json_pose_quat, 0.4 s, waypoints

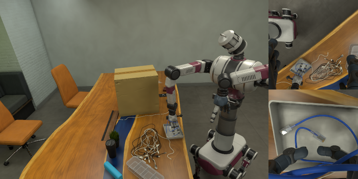R 376 -333 801, 2 4 -100, 47 88 5, 15, tips 0 -18 129, 23 97 134, 0 14 130, -23 98 134. L 480 120 1222, 0 0 -100, 100 0 0, 126, tips 0 76 145, 23 -74 147, 0 -74 147, -23 -74 147. Camera 1423 537 1915, -53 -71 -46, -77 63 -8
{"right": {"position": [0.376, -0.333, 0.801], "rotation": [0.007, 0.241, 0.970, 0.024], "gripper": 0.015, "thumb": [0.000, -0.018, 0.129], "index": [0.023, 0.097, 0.134], "middle": [0.000, 0.014, 0.130], "ring": [-0.023, 0.098, 0.134]}, "left": {"position": [0.480, 0.120, 1.222], "rotation": [0.001, 0.707, 0.707, 0.001], "gripper": 0.126, "thumb": [0.000, 0.076, 0.145], "index": [0.023, -0.074, 0.147], "middle": [0.000, -0.074, 0.147], "ring": [-0.023, -0.074, 0.147]}}

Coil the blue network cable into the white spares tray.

{"right": {"position": [0.376, -0.333, 0.802], "rotation": [0.008, 0.241, 0.970, 0.024], "gripper": 0.025, "thumb": [0.000, -0.021, 0.130], "index": [0.023, 0.100, 0.131], "middle": [0.000, 0.020, 0.132], "ring": [-0.023, 0.101, 0.131]}}
